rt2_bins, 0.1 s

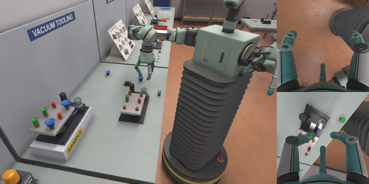R 419 -201 186, 1 0 -100, -65 76 -1, 47, tips 0 -32 146, 27 16 146, -27 16 146. L 258 324 349, 1 0 -100, 0 -100 0, 142, tips 0 82 147, 71 -41 147, -71 -41 147. Base. Camera 1002 492 700, -49 -65 -57, -80 60 1

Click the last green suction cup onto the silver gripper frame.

0 128 128 128 128 128 128 171 128 128 128 128 128 128 128 128 128 128 128 128 128 128 128 0 128 128 128 128 128 128 128 128 128 123 127 127
